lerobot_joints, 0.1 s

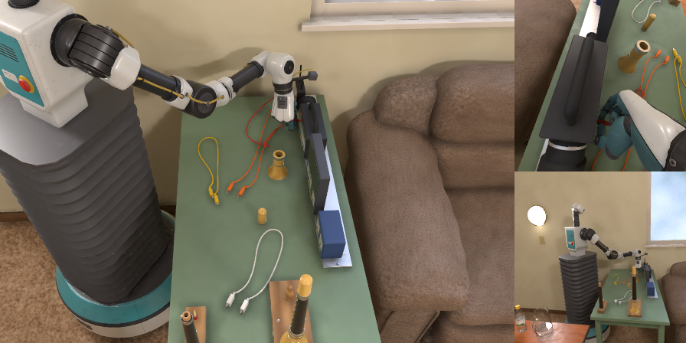R joints 36 18 54 -1 -95 157, 508 -475 801, 47 -10 -88, -86 -29 -42, 0, tips 14 36 106, 19 57 109, 6 45 62, -10 43 56, -22 42 51. Torso joints 380. Base. Camera -580 -967 1922, 56 33 -76, 52 -85 1
{"j1.pos": 35.5, "j2.pos": 18.4, "j3.pos": 53.7, "j4.pos": -1.2, "j5.pos": -94.9, "j6.pos": 157.5, "grip.pos": 0, "thumb_x.pos": 13.7, "thumb_y.pos": 36.3, "thumb_z.pos": 105.9, "index_x.pos": 18.9, "index_y.pos": 57.1, "index_z.pos": 108.7, "middle_x.pos": 6.1, "middle_y.pos": 45.5, "middle_z.pos": 62.3, "ring_x.pos": -9.9, "ring_y.pos": 43.2, "ring_z.pos": 56.0, "little_x.pos": -21.7, "little_y.pos": 41.9, "little_z.pos": 51.2, "t1.pos": 379.8, "forward.pos": 0.0, "left.pos": 0.0, "turn_left.pos": 0.0}

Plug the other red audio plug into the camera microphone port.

{"j1.pos": 35.8, "j2.pos": 18.3, "j3.pos": 53.3, "j4.pos": -1.3, "j5.pos": -94.9, "j6.pos": 157.4, "grip.pos": 12, "thumb_x.pos": 14.7, "thumb_y.pos": 25.4, "thumb_z.pos": 106.9, "index_x.pos": 17.0, "index_y.pos": 67.1, "index_z.pos": 107.7, "middle_x.pos": 6.1, "middle_y.pos": 44.5, "middle_z.pos": 67.3, "ring_x.pos": -9.9, "ring_y.pos": 41.2, "ring_z.pos": 59.0, "little_x.pos": -20.7, "little_y.pos": 39.9, "little_z.pos": 53.2, "t1.pos": 379.8, "forward.pos": -0.2, "left.pos": 0.2, "turn_left.pos": 0.0}
